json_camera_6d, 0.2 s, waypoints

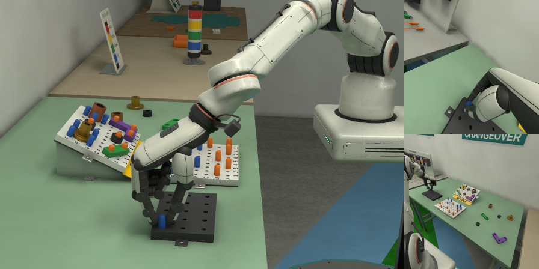R -78 154 1294, -2 95 31, -100 0 -8, 1, tips 21 50 177, 22 82 179, 9 61 106, -14 57 93, -30 55 85. Camera 591, 3 -95 -31
{"arm": {"position": [-0.078, 0.154, 1.294], "rotation": [0.082, 0.312, -0.947, -0.996, 0.004, -0.085], "gripper": 0.001, "thumb": [0.021, 0.050, 0.177], "index": [0.022, 0.082, 0.179], "middle": [0.009, 0.061, 0.106], "ring": [-0.014, 0.057, 0.093], "little": [-0.030, 0.055, 0.085]}}

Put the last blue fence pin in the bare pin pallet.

{"arm": {"position": [-0.077, 0.153, 1.295], "rotation": [0.081, 0.312, -0.947, -0.996, 0.004, -0.084], "gripper": 0.000, "thumb": [0.022, 0.058, 0.174], "index": [0.023, 0.074, 0.176], "middle": [0.009, 0.060, 0.101], "ring": [-0.014, 0.057, 0.089], "little": [-0.029, 0.056, 0.081]}}
